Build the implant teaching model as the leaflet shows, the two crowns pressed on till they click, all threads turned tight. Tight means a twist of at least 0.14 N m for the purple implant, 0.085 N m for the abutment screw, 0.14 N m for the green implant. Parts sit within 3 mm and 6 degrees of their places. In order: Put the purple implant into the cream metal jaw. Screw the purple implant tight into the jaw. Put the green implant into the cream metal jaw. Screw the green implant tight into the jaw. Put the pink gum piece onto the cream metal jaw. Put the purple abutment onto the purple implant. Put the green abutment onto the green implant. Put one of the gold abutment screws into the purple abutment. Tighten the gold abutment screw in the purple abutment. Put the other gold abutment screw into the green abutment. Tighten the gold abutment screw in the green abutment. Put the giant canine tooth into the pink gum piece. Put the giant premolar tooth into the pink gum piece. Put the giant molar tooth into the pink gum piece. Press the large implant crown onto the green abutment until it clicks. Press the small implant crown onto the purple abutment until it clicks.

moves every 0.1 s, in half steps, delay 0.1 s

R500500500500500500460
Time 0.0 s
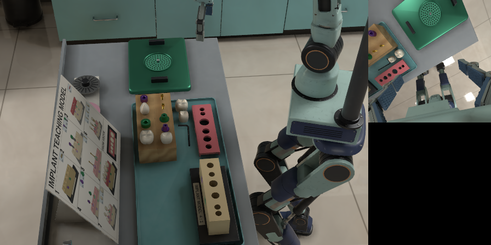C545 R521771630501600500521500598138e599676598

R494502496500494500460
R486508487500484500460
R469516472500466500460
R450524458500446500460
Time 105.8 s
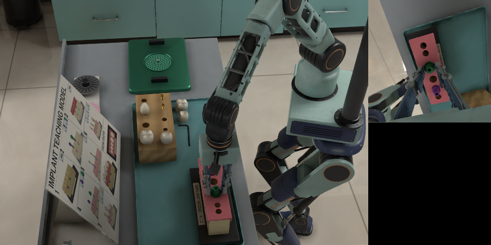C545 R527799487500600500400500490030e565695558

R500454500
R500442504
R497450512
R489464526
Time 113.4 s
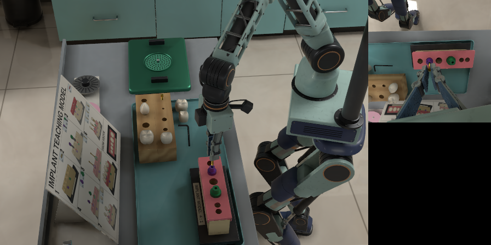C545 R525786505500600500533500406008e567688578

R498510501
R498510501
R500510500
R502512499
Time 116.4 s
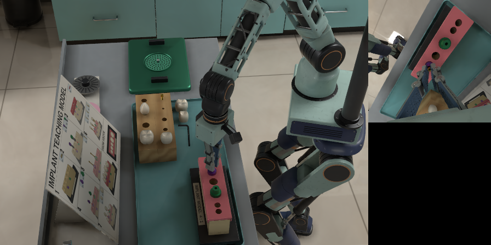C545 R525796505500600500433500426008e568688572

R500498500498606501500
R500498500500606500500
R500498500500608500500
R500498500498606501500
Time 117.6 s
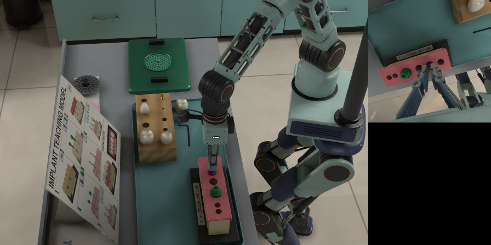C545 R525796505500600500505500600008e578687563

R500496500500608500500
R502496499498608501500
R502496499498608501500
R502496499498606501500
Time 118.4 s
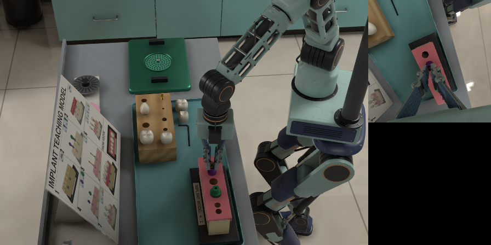C545 R525797506500600500599500488008e585687557

hold
hold
hold
R500500500500500500500
hold
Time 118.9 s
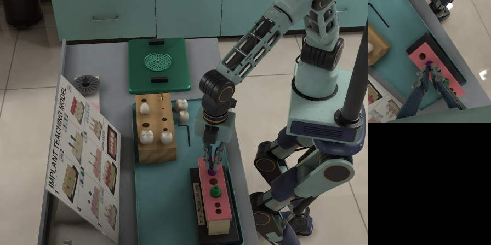C545 R525797506500600500595500469008e586687555

hold
hold
R500498500500498500510
R502496499500488500500
R502496499500450500500
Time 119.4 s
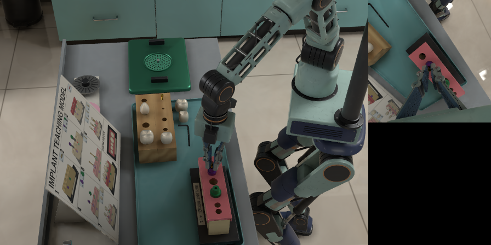C545 R525797506500600500595500470010e585687555

R500498500500412500500
R498502501500398500500
R498502501500394500500
R498500501501392502500
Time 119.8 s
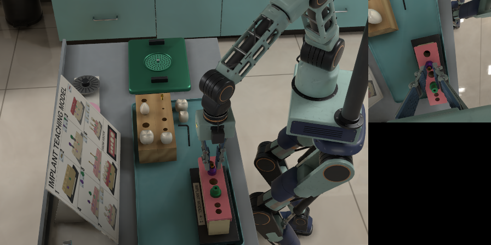C545 R525796505500600500597500525019e583687558

R500500500501392502500
R500500500500394500500
R501500502500394500500
R500500500502394499500
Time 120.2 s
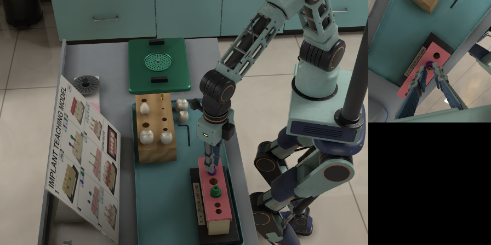C545 R525796505500600500547500588019e580686561

R500500500502394499500
R498500501500394500500
R501500502500392500500
R500500500501394502500
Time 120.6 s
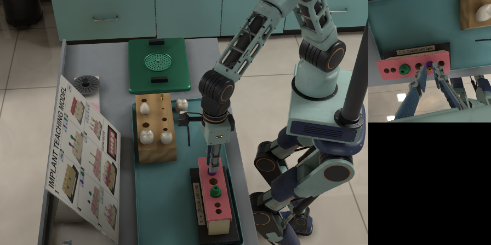C545 R525796505500600500468500595019e577687564

R500502500501394502500
R500500500502392499500
R500500500502394499500
R500500500500392500500
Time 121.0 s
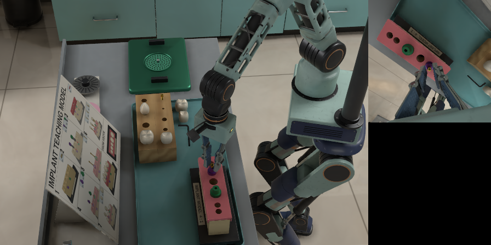C545 R525796505500600500409500541019e574687567

R500500500500392500500
R498500501500392500500
R500500500501392502500
R500500500501394502500e489502509
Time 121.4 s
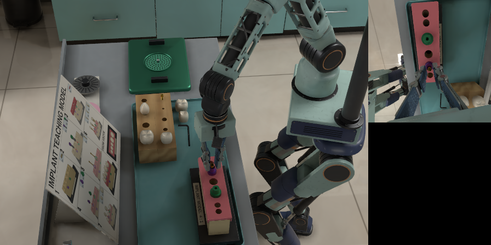C545 R525796505500600500408500461019e570688570

R500500500502394499500
R500502500502394499500
R500502500500394500500
R500500500500392500500
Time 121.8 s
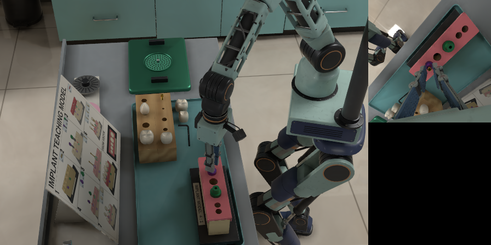C545 R525796505500600501465500406019e567689573

R500500500500400500500
R500500500500438500500
R500500500500480500500
hold
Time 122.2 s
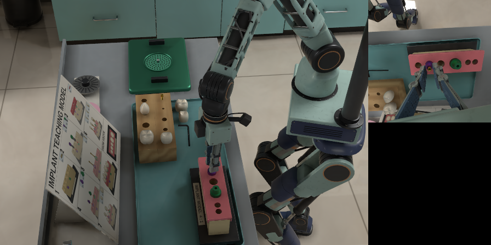C545 R525796505500600500532500405019e563690576

R500500500
R500500500500502500481
hold
R500500500500512500500
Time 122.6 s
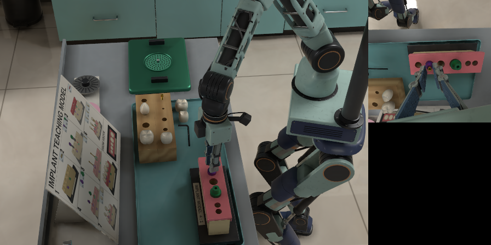C545 R525796505500600500533500405017e563690576

R500500500500550500500
R501500502500588500500
R500500500500604500500
R500500500500606500500
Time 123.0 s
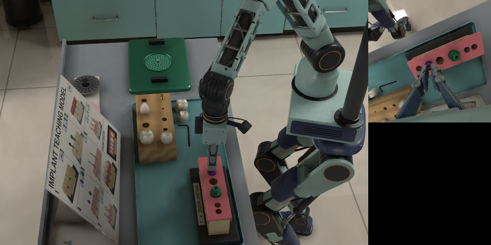C545 R525796505500600500487500401008e565689574

R500500500498606501500
R500498500498608501500
R500498500500608500500
R499498498500608500500
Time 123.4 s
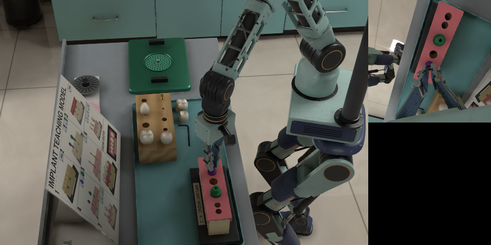C545 R525796506500600500418500442008e569688571

R499498498498608501500
R499498498498606501500
R499498498498606501500
R499498498498606501500
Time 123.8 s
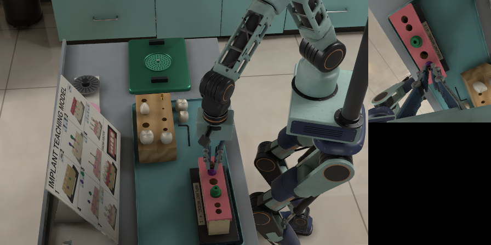C545 R525796506500600501402500521008e573687568

R499498498498608501500
R499498498498608501500
R499498498497606499500
R497498499498608501500
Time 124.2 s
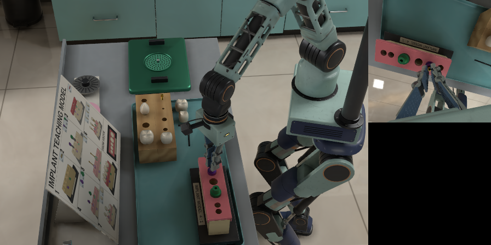C545 R525796505500600500449500586008e576687565

R497498499498608501500
R497498499498608501500
R497498499498608501500
R498498501498608501500
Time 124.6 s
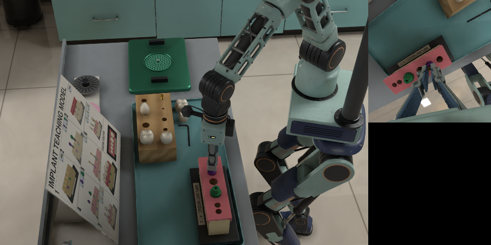C545 R525796505500600500528500596008e579687562

R498496501498608501500e520500485
R498496501500606500500
R500496500500606500500
R500496500498608501500
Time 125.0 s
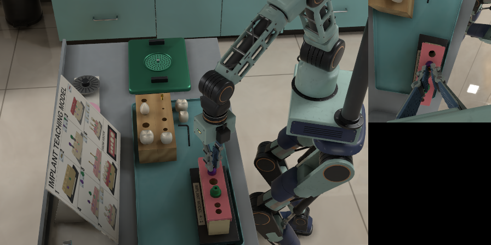C545 R525797505501600500590499545008e582687559

R500496500498606501500
R500496500500596500500
R500496500500558500500
R500496500501520502500
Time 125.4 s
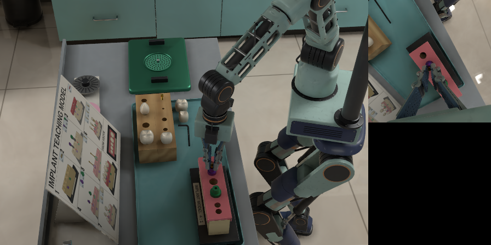C545 R525797505501600500596499473008e585687556

hold
R500496500500500500500
R500496500500500500510
R500496500500498500500
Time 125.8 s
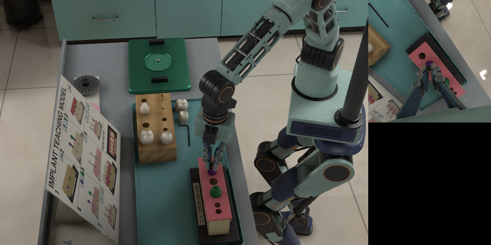C545 R525797505500600500595500469009e585687555

R502498499500488500500
R504498500500450500500
R501502502500412500500
R499502503500396500500
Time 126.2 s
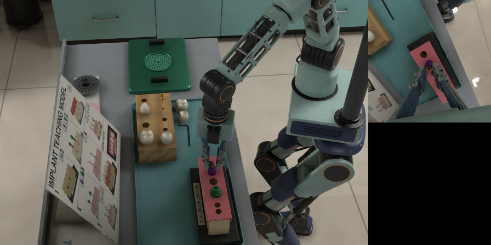C545 R525796505500600500600500495019e585687556

R500500500500394500500
R500500500502394499500
R501500502503394501500
R500502500500394500500
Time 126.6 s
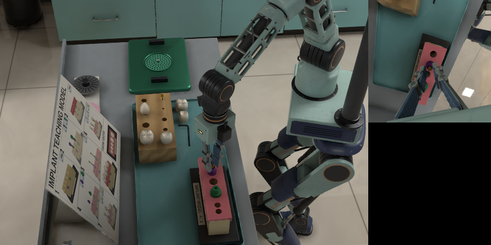C545 R525796505500600500572500569019e582687559

R500500500500392500500
R498500501500392500500
R500500500500394500500
R500500500501392502500
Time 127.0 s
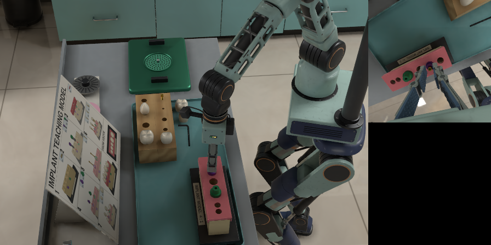C545 R525796505500600500498500600019e579687563

R500500500501392502500
R500500500502394499500
R501500502502394499500
R500500500500392500500e491502508
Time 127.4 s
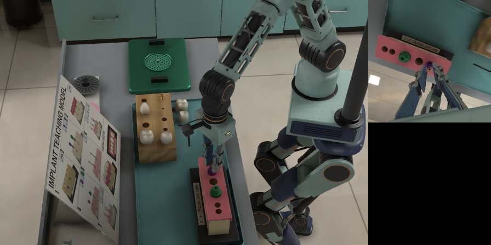C545 R525796505500600500426500567019e575687566

R500500500500392500500
R500502500501394502500
R500502500501394502500
R500500500502394499500
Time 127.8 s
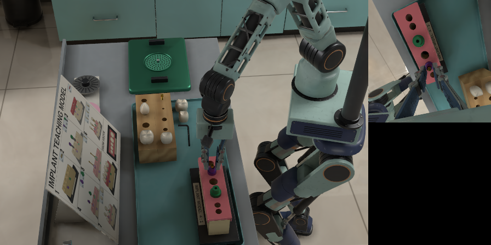C545 R525796505500600500400500491019e573687568

R500498500502394499500
R500500500500392500500
R501502502500394500500
R500502500500394500500
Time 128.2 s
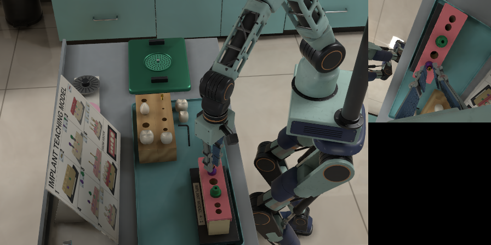C545 R525796505500600500439500421019e569688571

R500500500500394500500
R500500500501394502500
R500500500501400502500
R500500500500438500500
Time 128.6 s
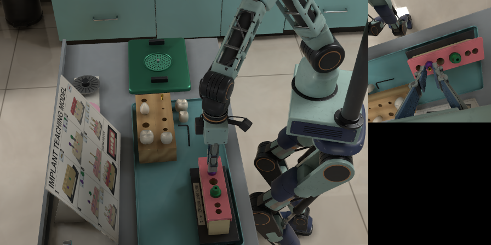C545 R525796505500600500515500401019e565690575

hold
R500500500500498500500
hold
R500500500500500500481
R500500500500502500500
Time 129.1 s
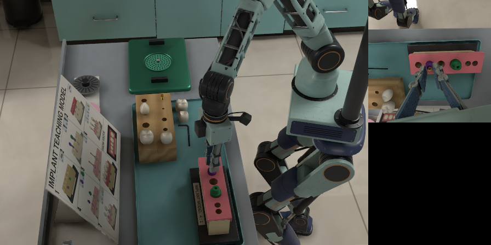C545 R525796505500600500533500406019e563690576

R500500500500512500500
R500500500500550500500
R500500500500588500500
R500500500500604500500
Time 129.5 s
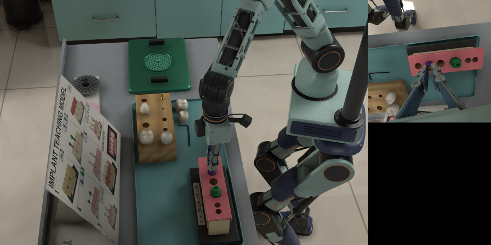C545 R525796505500600500517500401009e564690575

R500498500499608498500
R500498500499608498500
R500498500500608500500
R500498500500606500500
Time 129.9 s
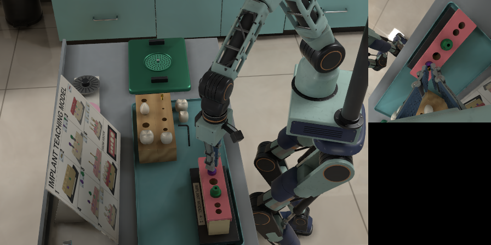C545 R525796505501600500439500421008e568689572

R500498500498608501500
R500498500500606500500
R500498500500606500500
R500498500500606500500
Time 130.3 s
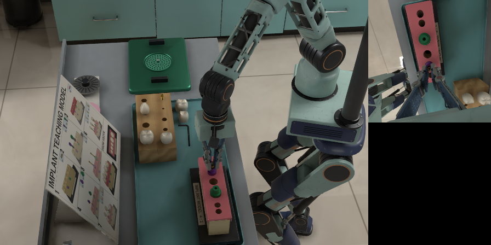C545 R525796505500600500400500490008e572688569

R500498500498608501500
R500498500498608501500
R500498500500606500500
R500498500500608500500
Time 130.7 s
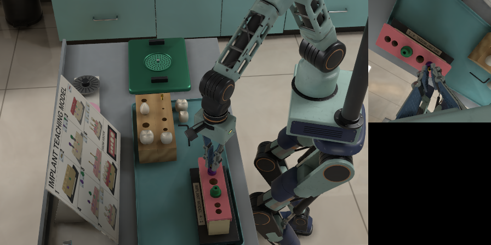C545 R525796505500600500425500566008e575687566

R500498500500608500500
R500498500498606501500
R500498500498608501500
R500498500498608501500e519498483
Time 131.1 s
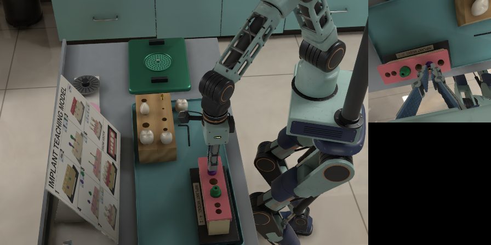C545 R525796505500600500498500600008e578687563

R500498500500606500500
R500498500500606500500
R500496500498608501500
R500496500498608501500
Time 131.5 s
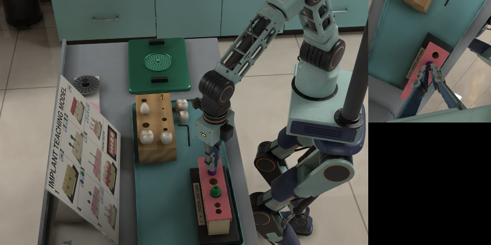C545 R525797505501600500572499570008e581687559

R500496500498606501500
R500496500498606501500
R500496500500596500500
R500496500500560500500
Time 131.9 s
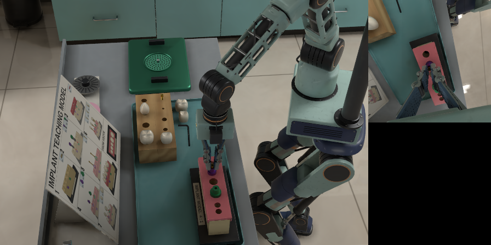C545 R525797505500600500600500495008e584687557

hold
hold
hold
hold
hold
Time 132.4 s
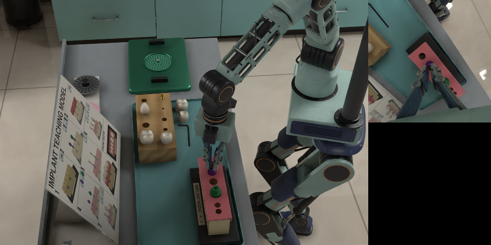C545 R525797505500600500595500469008e585687556

R500494500
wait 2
R500492500500498500510
R500492500500488500500
R501496502500452500500
R501504502500414500500
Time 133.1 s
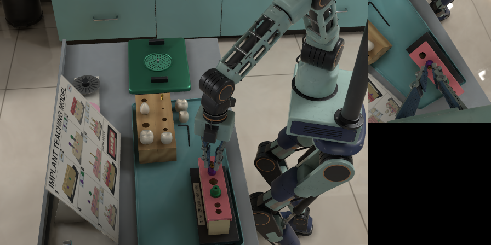C545 R525795505500600500596500473019e585687556

R501504502501396502500
R501500502501392502500
R500500500502392499500
R500500500502394499500
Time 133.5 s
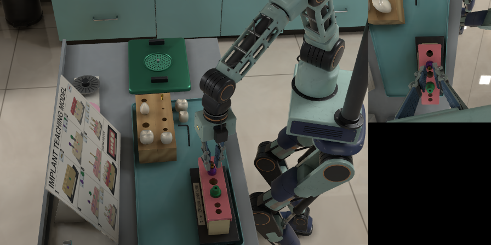C545 R525796505500600500590501544019e583686559

R500500500500394500500
R500500500500394500500
R500500500501392502500
R500500500501392502500
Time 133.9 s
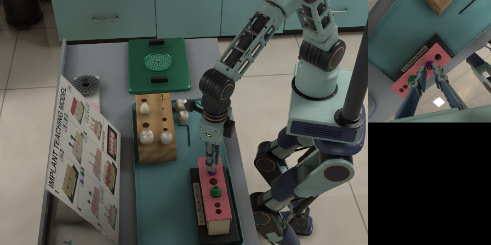C545 R525796505500600500529500596019e579686562

R501500502502392499500
R498500501502394499500
R499502498500394500500e491502508
R500500500500392500500
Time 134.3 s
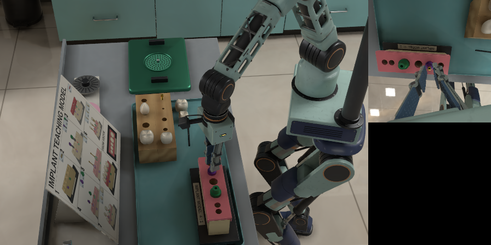C545 R525796505500600500450500586019e576687565

R501500502500392500500
R500500500501394502500
R500502500503392501500
R500500500502392499500
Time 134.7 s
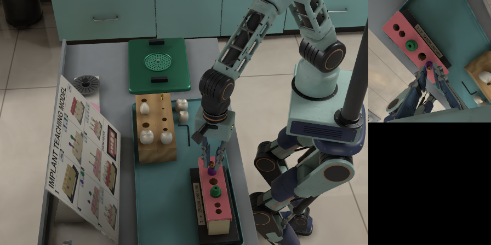C545 R525796506500600500402500522019e574687567

R500500500500394500500
R500500500500394500500
R500500500500394500500
R498500501500392500500
